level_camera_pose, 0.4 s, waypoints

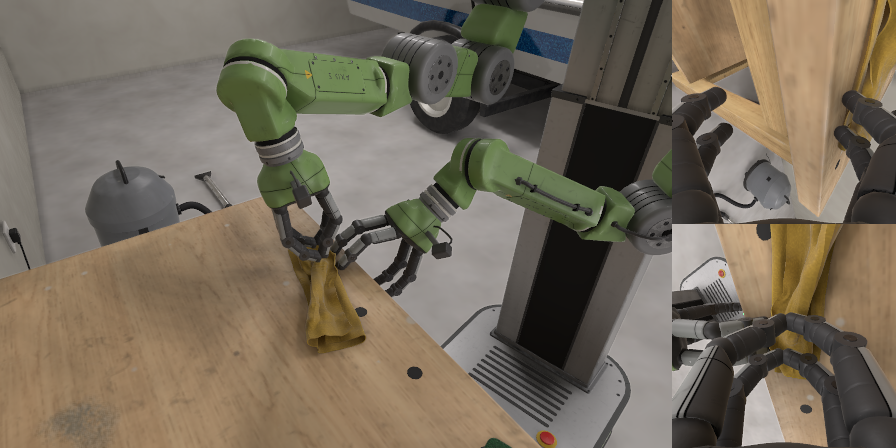R -39 431 556, 25 97 -4, -92 23 -32, 0, tips 18 -2 146, 18 7 146, -18 3 145, -18 -6 146. L 31 518 595, -73 65 -23, -62 -76 -19, 100, tips 18 58 147, 18 -58 147, -18 -58 147, -18 58 146. Camera 1364, -1 58 82, 100 3 0
R490608389525597496408523468000t500500500i500500500m500500500r500500500 L508629399427565477438424481100t500500500i500500500m500500500r500500500

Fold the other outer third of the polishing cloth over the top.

R486601391526595483408519466000t500515490i500475485m500478486r500522486 L508629399427565477438424480100i500499500
